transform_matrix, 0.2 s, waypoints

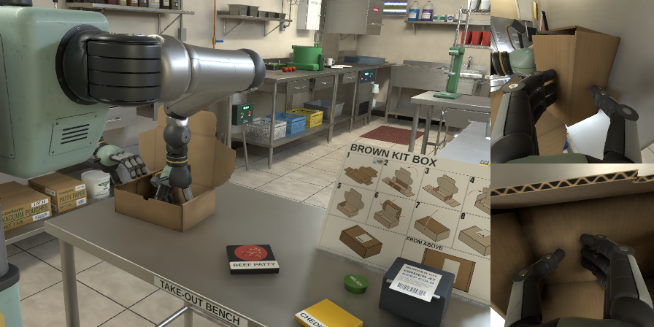R 497 -13 19, 0 1 -100, 4 100 1, 24, tips 0 -21 142, 23 21 145, 0 21 145, -23 21 145. L 503 154 78, -2 -88 -48, 1 48 -88, 51, tips 0 36 146, 23 -33 146, 0 -33 146, -23 -33 146. Base. Camera -472 -739 546, 85 44 -30, 47 -88 5
right matrix: -0.999 0.037 0.002 0.497 0.037 0.999 0.013 -0.013 -0.002 0.013 -1.000 0.019; gripper: 0.024; thumb: 0.000 -0.021 0.142; index: 0.023 0.021 0.145; middle: 0.000 0.021 0.145; ring: -0.023 0.021 0.145
left matrix: -1.000 0.007 -0.024 0.503 0.024 0.483 -0.875 0.154 0.006 -0.875 -0.483 0.078; gripper: 0.051; thumb: 0.000 0.036 0.146; index: 0.023 -0.033 0.146; middle: 0.000 -0.033 0.146; ring: -0.023 -0.033 0.146
base: 0.000 0.000 0.000

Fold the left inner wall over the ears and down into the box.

right matrix: -0.999 0.039 0.000 0.496 0.039 0.999 0.008 -0.016 0.000 0.008 -1.000 0.006; gripper: 0.032; thumb: 0.000 -0.026 0.144; index: 0.023 0.024 0.147; middle: 0.000 0.024 0.146; ring: -0.023 0.024 0.146
left matrix: -0.999 0.016 -0.029 0.501 0.032 0.673 -0.739 0.146 0.008 -0.739 -0.673 0.069; gripper: 0.052; thumb: 0.000 0.038 0.146; index: 0.023 -0.032 0.146; middle: 0.000 -0.031 0.147; ring: -0.023 -0.032 0.146
